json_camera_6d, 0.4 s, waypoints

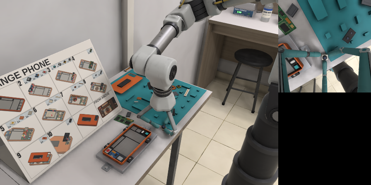R 90 145 928, 7 73 68, 100 -3 -8, 26, tips 0 -19 167, 17 9 168, -17 9 168. Base. Camera 626, 3 -83 -56
{"arm": {"position": [0.090, 0.145, 0.928], "rotation": [0.041, -0.679, 0.733, 0.996, -0.027, -0.080], "gripper": 0.026, "thumb": [0.000, -0.019, 0.167], "index": [0.017, 0.009, 0.168], "middle": [-0.017, 0.009, 0.168]}, "base": [0.000, 0.000, 0.000]}

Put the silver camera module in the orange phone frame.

{"arm": {"position": [0.090, 0.145, 0.928], "rotation": [0.041, -0.679, 0.733, 0.996, -0.027, -0.080], "gripper": 0.017, "thumb": [0.000, -0.014, 0.167], "index": [0.013, 0.007, 0.168], "middle": [-0.013, 0.007, 0.168]}, "base": [0.000, 0.000, 0.000]}
